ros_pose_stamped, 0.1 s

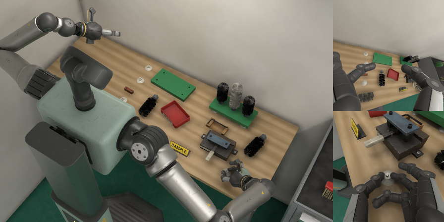R 372 -421 19, 34 69 -64, 89 -45 -1, 11, tips 0 -17 147, 23 31 146, 0 11 144, -23 -22 97. L 496 250 409, 73 -39 -56, -10 -87 48, 55, tips 0 37 135, 23 -103 129, 0 -36 136, -23 -103 129. Base. Camera -481 -709 1696, 48 34 -81, 55 -83 -3
right_pose: {position: {x: 0.3719, y: -0.4208, z: 0.0194}, orientation: {x: -0.772, y: -0.473, z: -0.360, w: 0.224}}
right_gripper: {position: 0.0111}
right_thumb: {thumb_x: 0.0000, thumb_y: -0.0174, thumb_z: 0.1465}
right_index: {index_x: 0.0230, index_y: 0.0306, index_z: 0.1464}
right_middle: {middle_x: 0.0000, middle_y: 0.0113, middle_z: 0.1441}
right_ring: {ring_x: -0.0230, ring_y: -0.0217, ring_z: 0.0974}
left_pose: {position: {x: 0.4961, y: 0.2499, z: 0.4090}, orientation: {x: 0.881, y: 0.054, z: 0.401, w: 0.246}}
left_gripper: {position: 0.0552}
left_thumb: {thumb_x: 0.0000, thumb_y: 0.0374, thumb_z: 0.1345}
left_index: {index_x: 0.0230, index_y: -0.1025, index_z: 0.1290}
left_middle: {middle_x: 0.0000, middle_y: -0.0355, middle_z: 0.1357}
left_ring: {ring_x: -0.0230, ring_y: -0.1025, ring_z: 0.1290}
base: {forward: 0.0000, left: 0.0000, turn_left: 0.000}

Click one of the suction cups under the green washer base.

right_pose: {position: {x: 0.3719, y: -0.4208, z: 0.0192}, orientation: {x: -0.772, y: -0.473, z: -0.360, w: 0.224}}
right_gripper: {position: 0.0000}
right_thumb: {thumb_x: 0.0000, thumb_y: -0.0025, thumb_z: 0.1410}
right_index: {index_x: 0.0230, index_y: 0.0307, index_z: 0.1464}
right_middle: {middle_x: 0.0000, middle_y: 0.0009, middle_z: 0.1396}
right_ring: {ring_x: -0.0230, ring_y: -0.0216, ring_z: 0.0979}
left_gripper: {position: 0.0557}
left_thumb: {thumb_x: 0.0000, thumb_y: 0.0379, thumb_z: 0.1345}
left_index: {index_x: 0.0230, index_y: -0.1027, index_z: 0.1287}
left_middle: {middle_x: 0.0000, middle_y: -0.0358, middle_z: 0.1358}
left_ring: {ring_x: -0.0230, ring_y: -0.1027, ring_z: 0.1287}
